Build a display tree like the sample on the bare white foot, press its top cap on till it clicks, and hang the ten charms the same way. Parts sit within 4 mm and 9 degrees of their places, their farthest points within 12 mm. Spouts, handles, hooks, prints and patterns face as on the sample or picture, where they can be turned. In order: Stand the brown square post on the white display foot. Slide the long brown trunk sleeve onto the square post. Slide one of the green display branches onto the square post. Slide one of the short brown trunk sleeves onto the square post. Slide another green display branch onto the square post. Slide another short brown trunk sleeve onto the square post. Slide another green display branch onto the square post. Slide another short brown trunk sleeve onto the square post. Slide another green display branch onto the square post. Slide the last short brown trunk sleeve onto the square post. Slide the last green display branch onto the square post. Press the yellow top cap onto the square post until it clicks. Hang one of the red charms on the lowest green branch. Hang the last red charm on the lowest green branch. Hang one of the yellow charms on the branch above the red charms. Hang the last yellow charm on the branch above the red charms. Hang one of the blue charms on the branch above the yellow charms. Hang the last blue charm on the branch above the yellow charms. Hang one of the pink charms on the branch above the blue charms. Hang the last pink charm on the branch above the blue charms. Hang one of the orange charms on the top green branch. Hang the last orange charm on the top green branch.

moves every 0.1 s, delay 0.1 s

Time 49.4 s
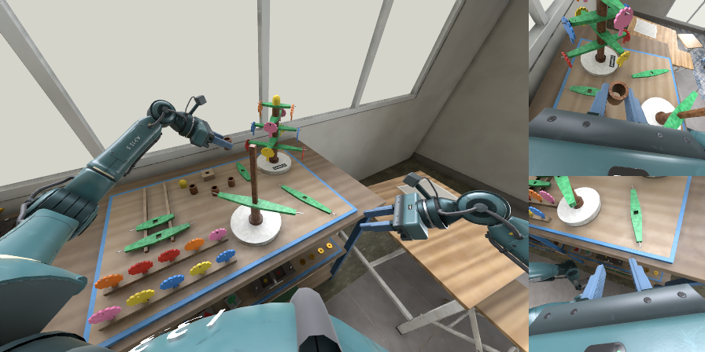C539 R573601326440570539555500584042e629574234 L476575386573562531539500408029e405567305

L530465461500519499500
L531467460500519500500
L531469459500518500500
L531471458500518500500
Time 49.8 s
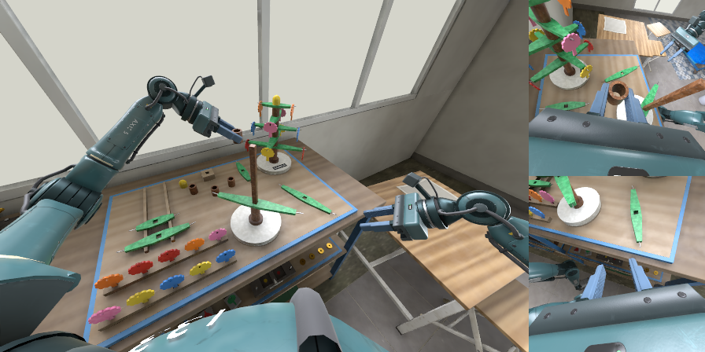C539 R573601326440570539555500584042e629574234 L488560369578561510513500401029e408563309

L532473458500518500500
L532476458500518500500
L530478460500517500500
L523483466500514500500
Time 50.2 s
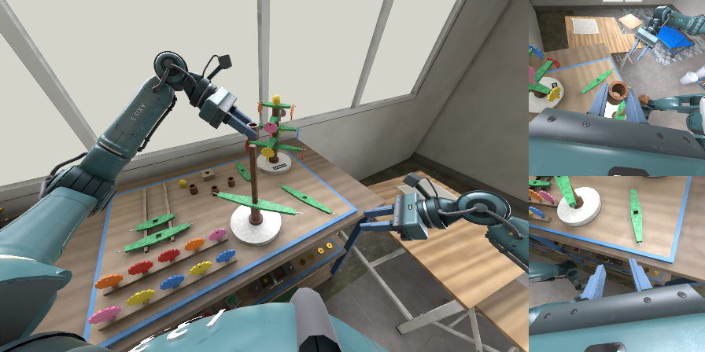C539 R573601326440570539555500584042e629574234 L501549352578561490487500401029e415559314

L515488474500510500500
L504496484500507500500
L496500492
hold
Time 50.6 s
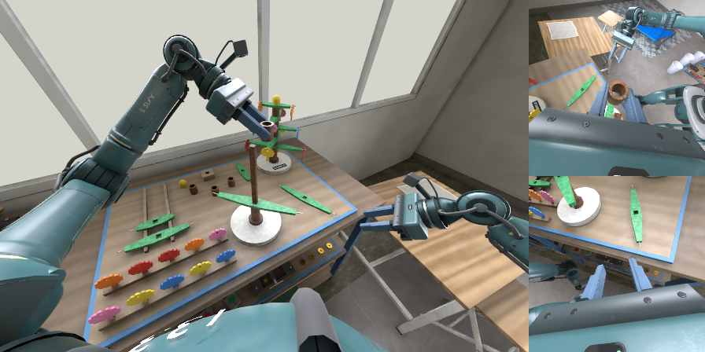C539 R573601326440570539555500584042e629574234 L507544340576562478472500404029e420557316

L497501499
hold
L500500500
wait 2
L493501500
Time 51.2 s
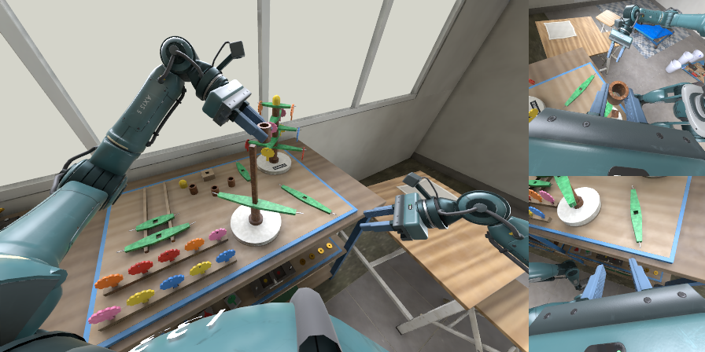C539 R573601326440570539555500584042e629574234 L506544340575562477471500404029e419558316

L486502500
L482504501
L485507501
L492510500
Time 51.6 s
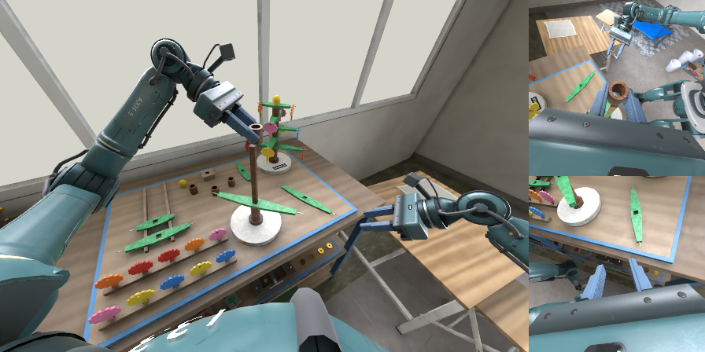C539 R573601326440570539555500584042e629574234 L501546340576561477471500404029e416559314

L497511500
L500512500
L500514500
L499523500
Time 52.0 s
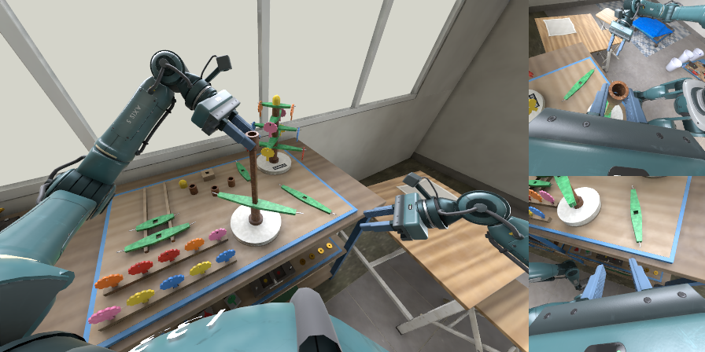C539 R573601326440570539555500584042e629574234 L499550340576561477471500404029e413561312

L499532501
L500542501
L500547500
L500550500
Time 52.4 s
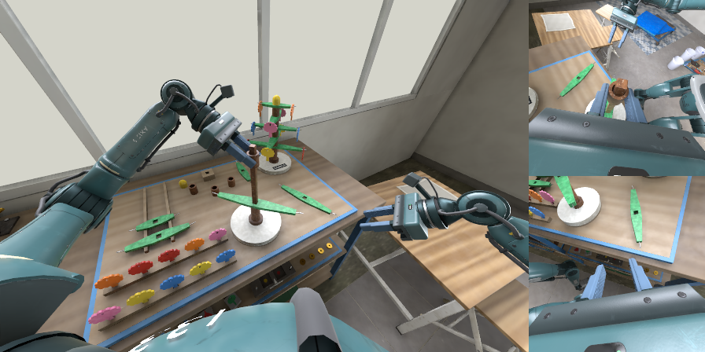C539 R573601326440570539555500584042e629574234 L499565340576561477471500404029e411567308

L500550501
L500550501
L500547500
L500539500
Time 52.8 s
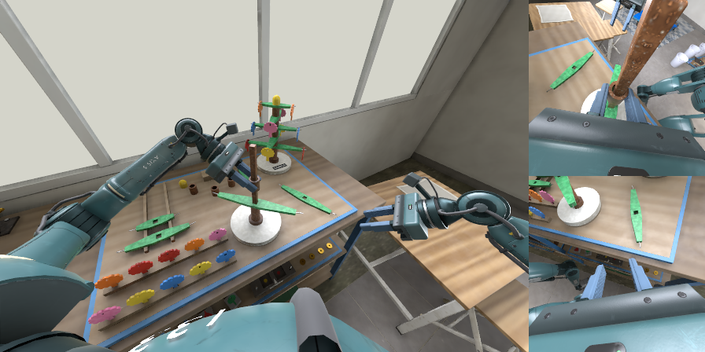C539 R573601326440570539555500584042e629574234 L499585340576561477471500404029e408575302

L500530500500500501500
L500520501
L500513500
L500506500
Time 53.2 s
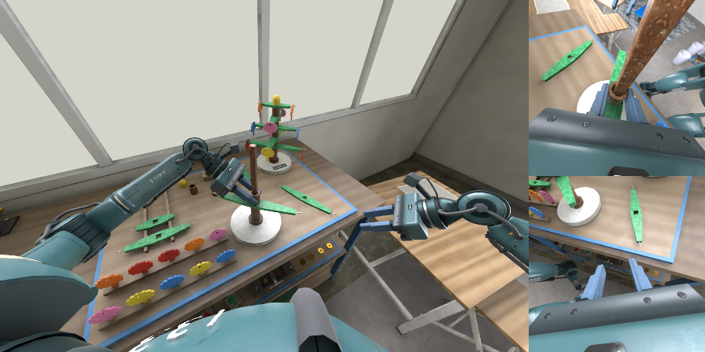C539 R573601326440570539555500584042e629574234 L499597340575562477471500404029e408580299

hold
hold
L500502500500500500513
hold
hold
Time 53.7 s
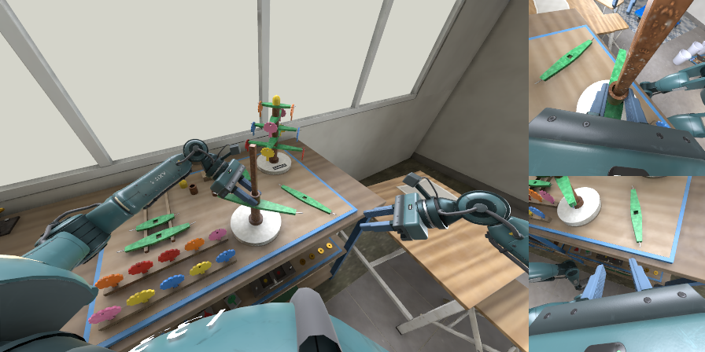C539 R573601326440570539555500584042e629574234 L499597340575562477471500404029e408580299

L500500500
L497497501
L491493503
L484487505
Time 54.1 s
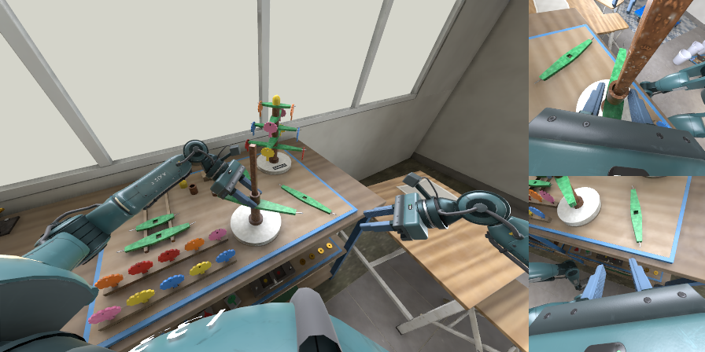C539 R573601326440570539555500584042e629574234 L499597340575562477471500404042e408580298

L478482506
L478481507
L482485505
L489491503
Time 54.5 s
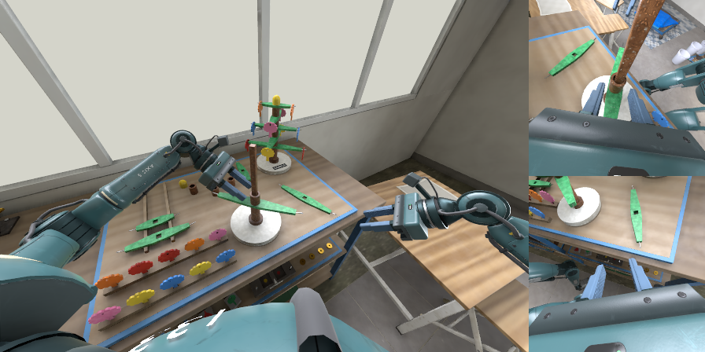C539 R573601326440570539555500584042e629574234 L491591342575562477471500404042e404576298

hold
hold
hold
hold
hold
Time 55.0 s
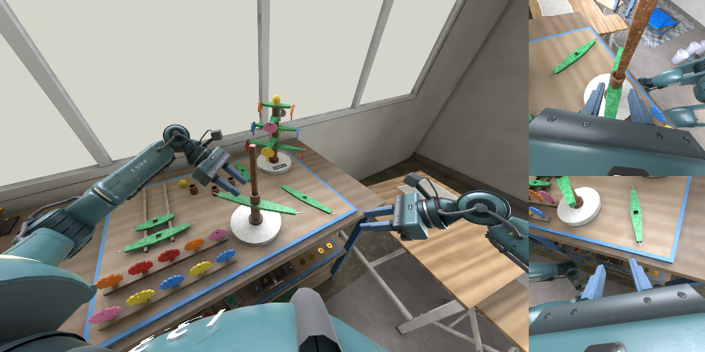C539 R573601326440570539555500584042e629574234 L488589343575562477471500404042e403575298

B501498505
B503493516
B505486528
B507480540
B509476550
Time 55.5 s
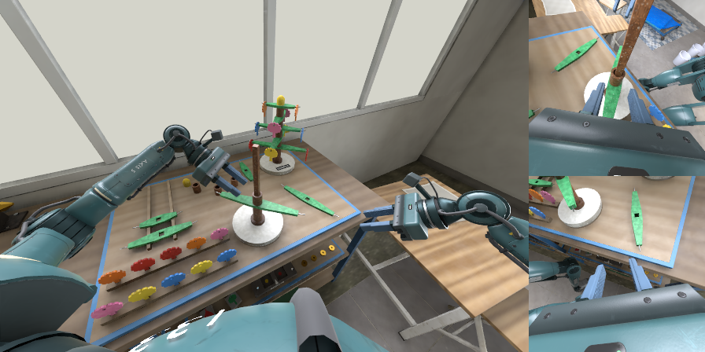C539 R573601326441570539555500584042e629574234 L488589343575562477471500404042e403575298

B511472559
B513468566
B514465572
B515464576
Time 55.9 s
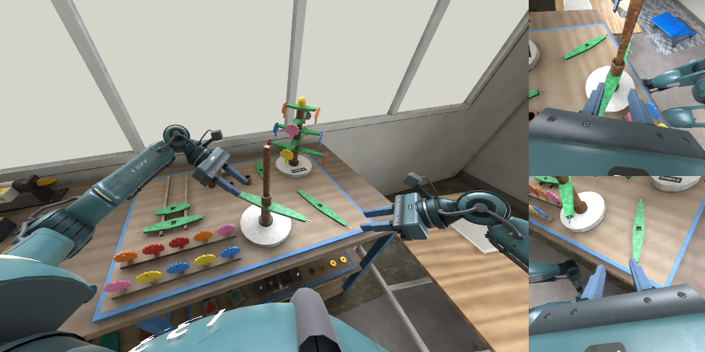C539 R573601326441570539555500584042e629574234 L488589343575562477471500404042e403575298

B515464577
B515464577
B515464575
B514466571
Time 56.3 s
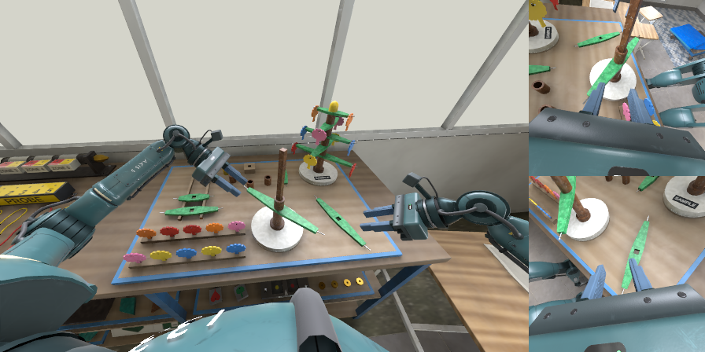C539 R573601326440570539555500584042e629574234 L488589343575562477471500404042e403575298

B512469565
B511473558
B509477549
B507482539
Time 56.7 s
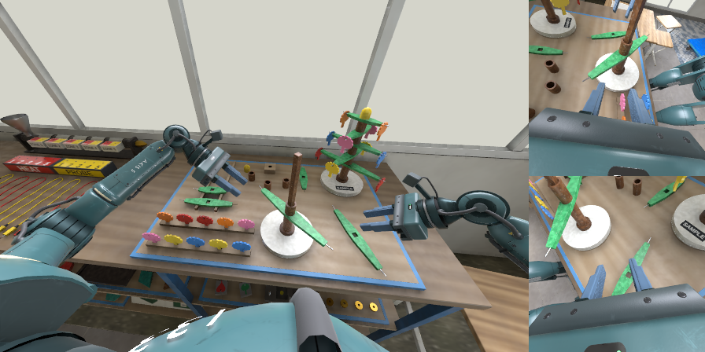C539 R573601326440570539555500584042e629574234 L488589343575562477471500404042e403575298

B505487528
B503492516
hold
hold
